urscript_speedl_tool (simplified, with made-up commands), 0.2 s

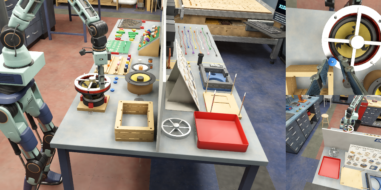R -180 658 1168, 1 100 1, -26 -1 97, 31. Base. Camera 831, 2 53 85, 100 -4 0

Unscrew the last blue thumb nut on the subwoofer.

speedl(in_tool([0.000, 0.000, 0.000, 0.00, 0.00, 0.00]), a=5)
rq_move(219)
set_base([0.000, 0.000, 0.00])
